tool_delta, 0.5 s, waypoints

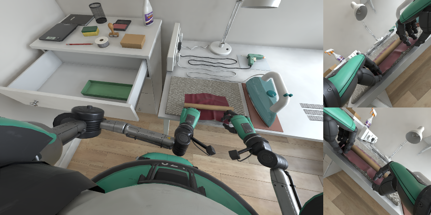R 301 509 197, -5 90 44, -10 -44 89, 17, tips 15 34 124, 21 57 126, 4 75 125, -13 51 122, -28 54 109. L 144 506 226, 17 89 42, -39 45 -80, 1, tips 15 -37 125, 21 -53 126, 4 -54 126, -13 -49 122, -28 -52 110. Base. Camera 534, -2 87 49, 100 2 0

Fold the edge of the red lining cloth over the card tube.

R500504495505500500489t500507500i500490499m500500500r500496500l500495500 L500496496495500500499t500491501i500506499m500503500r500502499l500504500 B500500500
